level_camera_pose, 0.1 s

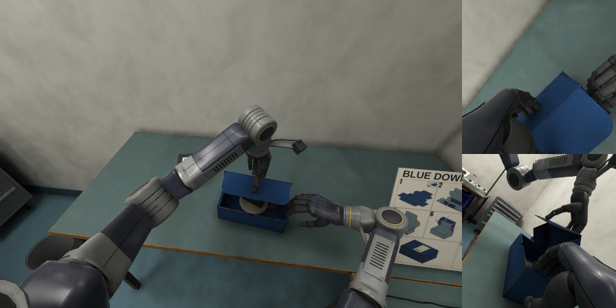R 213 567 328, -53 81 24, -74 -59 34, 45, tips 15 17 125, 21 77 125, 4 77 125, -12 77 121, -27 79 109. L 87 465 397, -12 95 -30, -35 -33 -88, 80, tips 15 0 124, 21 -94 125, 4 -94 125, -12 -95 122, -27 -94 107. Base. Camera 645, 0 66 75, 100 0 0
R553642332447581524426441534045t500500500i500500500m500500500r500500500l500500500 L522616349488595470465467412080t500500500i500500500m500500500r500500500l500500500 B500500500

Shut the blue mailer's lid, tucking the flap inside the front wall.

R553644332447581524426441534045m501500500 L522616349488594470465467412079i500503500l500499499
